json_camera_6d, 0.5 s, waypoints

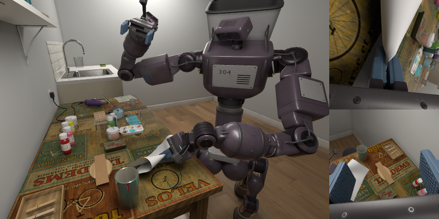R -115 -299 686, -25 64 -73, -93 -36 1, 94. L 0 170 649, -77 49 41, -46 -87 19, 2. Camera 450, -2 -93 -35
{"right": {"position": [-0.115, -0.299, 0.686], "rotation": [0.260, -0.683, -0.682, -0.933, -0.360, 0.006], "gripper": 0.094}, "left": {"position": [0.000, 0.170, 0.649], "rotation": [-0.452, 0.045, -0.891, -0.457, -0.869, 0.189], "gripper": 0.002}}

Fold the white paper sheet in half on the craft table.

{"right": {"position": [-0.116, -0.299, 0.686], "rotation": [0.260, -0.683, -0.682, -0.933, -0.360, 0.006], "gripper": 0.094}, "left": {"position": [0.004, 0.187, 0.646], "rotation": [-0.402, 0.095, -0.911, -0.420, -0.903, 0.091], "gripper": 0.002}}
